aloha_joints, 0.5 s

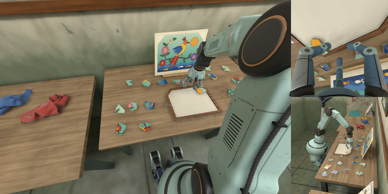R joints 20 16 101 2 49 -52, 446 -179 55, 5 -6 -100, 86 51 1, 48, tips 0 -33 146, 28 16 147, -27 16 146. Torso joints 172. Base. Head -10 55. Camera 50 198 561, 57 -10 -82, -17 -98 0
[0.358, 0.285, 1.758, 0.032, 0.852, -0.902, 0.34, 0.000, -0.033, 0.146, 0.028, 0.016, 0.147, -0.027, 0.016, 0.146, 0.172, 0.000, 0.000, 0.000, -0.176, 0.958]

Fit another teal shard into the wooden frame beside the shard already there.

[0.076, 0.322, 1.664, -0.032, 0.928, -0.800, 0.36, 0.000, -0.034, 0.146, 0.029, 0.016, 0.147, -0.029, 0.017, 0.146, 0.172, 0.000, 0.000, 0.000, -0.174, 0.959]
